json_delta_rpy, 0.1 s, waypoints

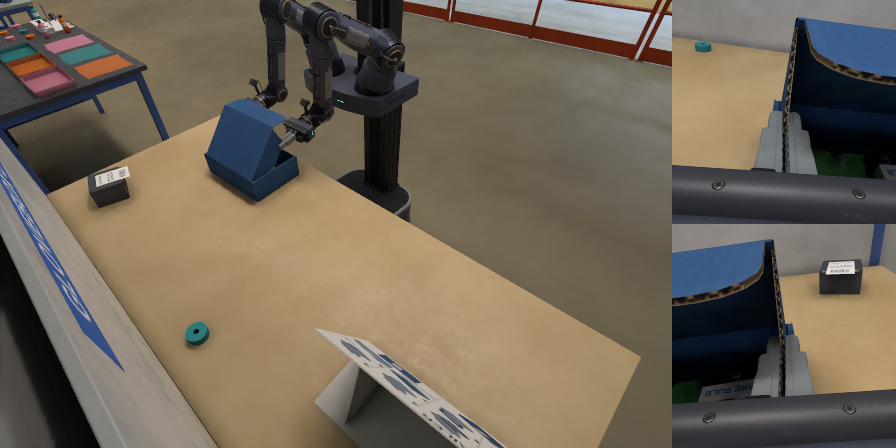R 588 -105 953, 98 3 -17, 2 -100 -3, 3. L 572 166 954, 98 8 -17, 8 -100 3, 3. Base. Camera 1187 1152 1675, -46 -54 -70, -72 69 -6

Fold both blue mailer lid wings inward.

{"right": {"position": {"x": -6.9, "y": -0.9, "z": -20.6}, "rotation": {"roll": 0.2, "pitch": -6.5, "yaw": -0.6}, "grip": 0.00}, "left": {"position": {"x": -8.1, "y": 0.4, "z": -21.5}, "rotation": {"roll": 0.0, "pitch": -6.6, "yaw": 0.7}, "grip": 0.00}, "base": {"forward": -0.2, "left": 0.0, "turn_left": 0.0}}
